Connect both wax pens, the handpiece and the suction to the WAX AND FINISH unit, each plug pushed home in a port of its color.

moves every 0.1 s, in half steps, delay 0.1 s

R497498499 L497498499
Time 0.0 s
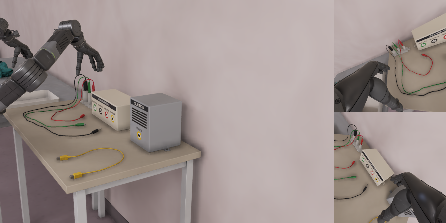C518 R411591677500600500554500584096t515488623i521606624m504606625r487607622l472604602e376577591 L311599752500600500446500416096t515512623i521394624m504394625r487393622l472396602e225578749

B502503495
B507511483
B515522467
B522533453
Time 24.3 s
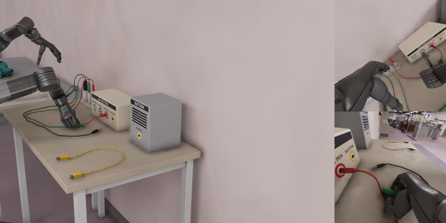C518 R387677726549587510520500402013t517527606i517568607m506543574r490540566l479539560e363602679 L340599771500600500416500445096t515512623i521394624m504394625r487393622l472396602e260578802

hold
Ri501495500
Rt500503500i501495500
Ri500501500
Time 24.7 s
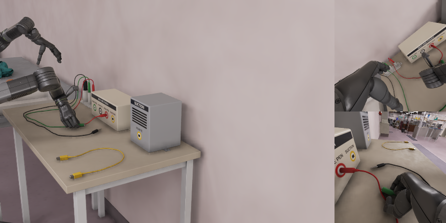C518 R387677726549587510520500402008t517530606i518563608m506543574r490540566l479539560e363602679 L340599771500600500416500445096t515512623i521394624m504394625r487393622l472396602e260578802

Rt500503500i500502500
Rt500503500
Rt500504500
hold
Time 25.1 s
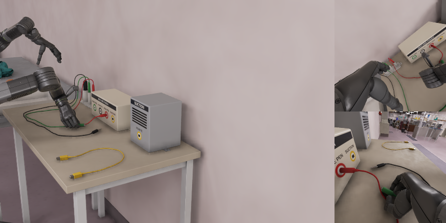C518 R387677726549587510520500402006t518532606i518563608m506543574r490540566l479539560e363602679 L340599771500600500416500445096t515512623i521394624m504394625r487393622l472396602e260578802

Rt499503500
hold
Rt500499499i500498499l500500499
Rt500502498i500495498m500500497r500500498l500500498
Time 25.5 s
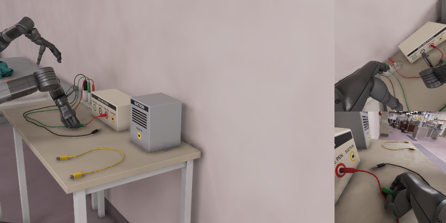C518 R387677726549587510520500402004t518534607i518564608m506543574r490540566l479539560e363602679 L340599771500600500416500445096t515512623i521394624m504394625r487393622l472396602e260578802

Rt500504497i501494497r500500497l501500497
Rm500500497
Rm500500497r500500497l501501497
Rt500504499i500496499m500500497r500500497
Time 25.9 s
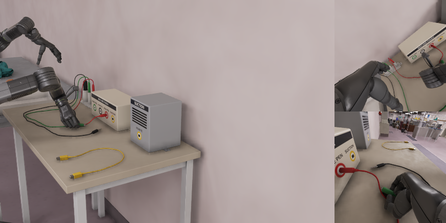C518 R387677726549587510520500402002t518535605i519561607m506543571r490540563l479540557e363602679 L340599771500600500416500445096t515512623i521394624m504394625r487393622l472396602e260578802

Rm500500497l500500498
Rm500500497r500500497l500500498
Ri501495498m500500497l500500498
hold
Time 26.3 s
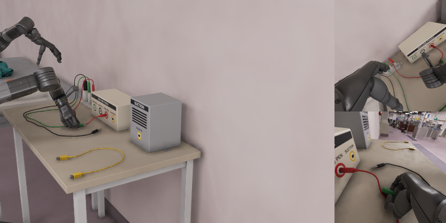C518 R387677726549587510520500402002t518535606i518561607m506543568r490540560l479540555e363602679 L340599771500600500416500445096t515512623i521394624m504394625r487393622l472396602e260578802

Rt500505498m500500497r500501497l500501498
R497498499
R492494497
R485486496502498499500m500501499r499501499l500501499
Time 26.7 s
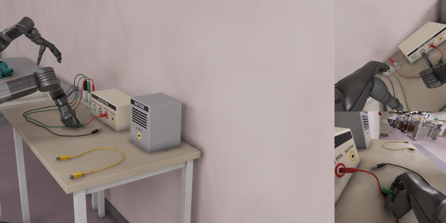C518 R387677726549587510520500402002t518535606i518560607m506544564r490541557l479541552e363602679 L340599771500600500416500445096t515512623i521394624m504394625r487393622l472396602e260578802

R479468497501494497500
R475450498499488498500
R479434507498484501500m500501499r500502499
R487428524500484500500
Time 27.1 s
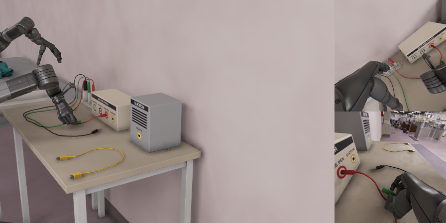C518 R383671726549586513525500403002t518535606i518560607m506544563r490542556l478542551e362598677 L340599771500600500416500445096t515512623i521394624m504394625r487393622l472396602e260578802

R491444548500484500500
R492468570500484500500
R494494579500484500500
R498508582500484500500
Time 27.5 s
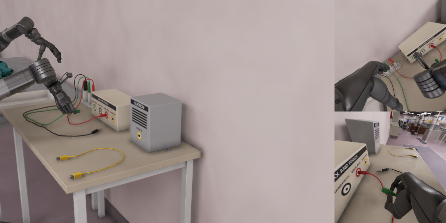C518 R381660735547587518536500407003t518535606i518560607m506545562r490543556l478542551e359593680 L340599770500600500416500445096t515512623i521394624m504394625r487393622l472396602e260578802

R507516578500482500500
R516518570502482499500
R524516553502484499500
R530510537502484499500
